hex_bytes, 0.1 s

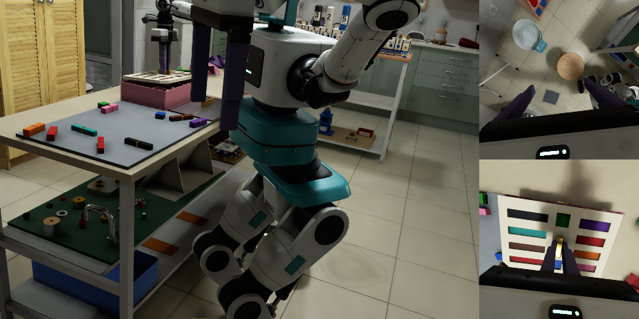R -265 386 1786, 5 100 -8, 40 5 92, 15. L -22 184 638, 0 100 0, -38 0 92, 128. Base. Camera 508, 4 38 92, 99 -10 0

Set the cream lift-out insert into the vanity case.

8058048287F4804800EE9800800800800800800000800800800
